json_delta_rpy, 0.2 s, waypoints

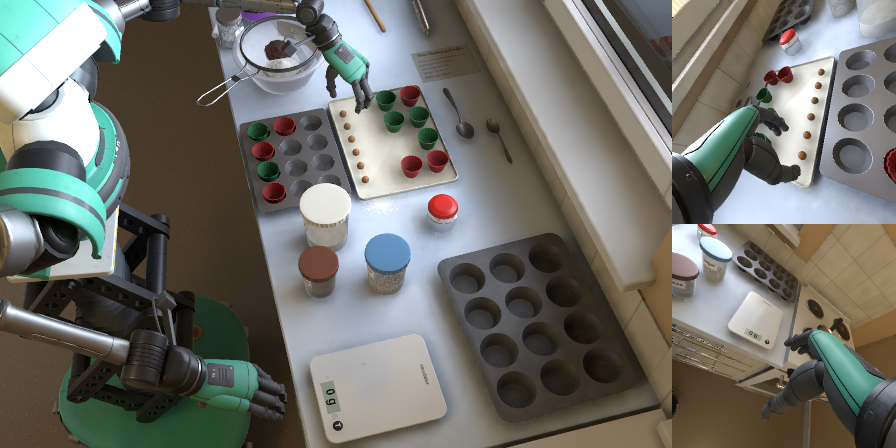R 297 -435 193, 0 0 -100, 100 0 0, 96, tips 15 -12 123, 21 106 124, 4 106 125, -13 107 122, -28 104 102. L 542 313 60, -1 -1 -100, -75 66 0, 58, tips 15 -10 125, 23 -83 126, 6 -83 125, -9 -40 66, -21 -39 60. Base. Camera 421 -931 1338, 4 58 -82, 99 -10 -2

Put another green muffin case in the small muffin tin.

{"right": {"position": {"x": 0.3, "y": -0.1, "z": -0.2}}, "left": {"position": {"x": 51.6, "y": 13.0, "z": -1.2}, "rotation": {"roll": 0.4, "pitch": -0.3, "yaw": 0.8}, "thumb": {"thumb_x": -0.1, "thumb_y": 0.1, "thumb_z": 0.0}, "index": {"index_x": 0.0, "index_y": 0.3, "index_z": 0.0}, "middle": {"middle_x": 0.0, "middle_y": 0.3, "middle_z": 0.0}, "ring": {"ring_x": 0.0, "ring_y": 0.0, "ring_z": 0.1}, "little": {"little_x": 0.1, "little_y": 0.0, "little_z": 0.1}}, "base": {"forward": 0.0, "left": -0.2, "turn_left": 0.0}}
